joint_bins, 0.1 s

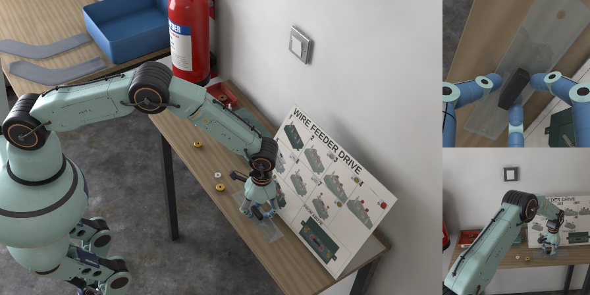R joints 35 54 69 6 51 -43, 492 -366 22, 0 0 -100, 100 7 0, 36, tips 0 -26 146, 22 13 146, -23 13 146. Torso joints 269. Base. Camera -75 -1178 1361, 32 60 -73, 88 -47 1

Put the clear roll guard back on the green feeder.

128 128 128 128 128 128 47 128 136 128 122 124 128 131 126 128 128 128 128 128
